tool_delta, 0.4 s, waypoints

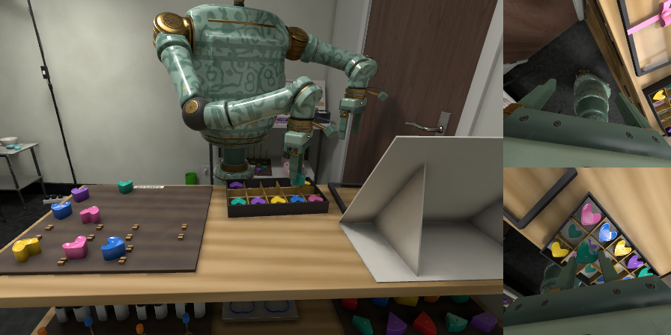R 130 278 675, -1 100 0, -44 0 -90, 40. L 351 218 906, -1 100 0, -66 0 -75, 110. Base. Camera 366, 1 37 93, 100 -2 0

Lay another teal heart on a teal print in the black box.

R531479507500502484498 L499500500500501500500 B500500500
